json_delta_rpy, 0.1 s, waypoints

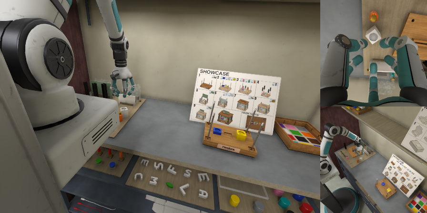R 564 93 158, 0 -1 -100, 77 64 0, 50, tips 0 -33 147, 32 -10 147, 19 27 147, -19 26 147, -31 -10 147. Base. Camera -138 -282 486, 87 20 -46, 25 -97 6

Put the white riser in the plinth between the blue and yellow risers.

{"arm": {"position": {"x": 0.2, "y": 0.2, "z": -7.9}, "grip": 0.34, "thumb": {"thumb_x": 0.0, "thumb_y": -3.0, "thumb_z": 0.0}, "index": {"index_x": 2.0, "index_y": -1.0, "index_z": 0.0}, "middle": {"middle_x": 2.0, "middle_y": 2.0, "middle_z": 0.0}, "ring": {"ring_x": -2.0, "ring_y": 3.0, "ring_z": 0.0}, "little": {"little_x": -2.0, "little_y": -1.0, "little_z": 0.0}}, "base": {"forward": -0.3, "left": 0.0, "turn_left": 0.0}}
